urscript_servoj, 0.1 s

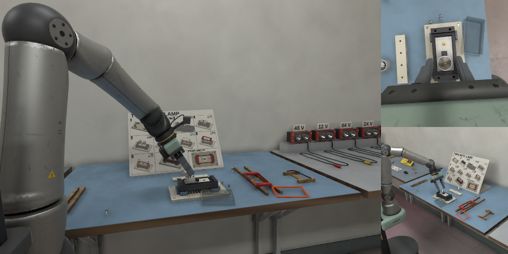R joints 33 3 2 118 -37 48 -98, 372 -313 87, 1 -53 -85, -100 -1 0, 45. Torso joints 280. Base. Camera -323 -203 318, 98 -17 -13, -17 -98 -3
servoj([0.5707, 0.0467, 0.0381, 2.0598, -0.6515, 0.8391, -1.7170])
rq_move(150)
set_torso([0.280])
set_base([0.000, 0.000, 0.0000])

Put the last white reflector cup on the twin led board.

servoj([0.5644, 0.0196, 0.0426, 2.0285, -0.6217, 0.8916, -1.7534])
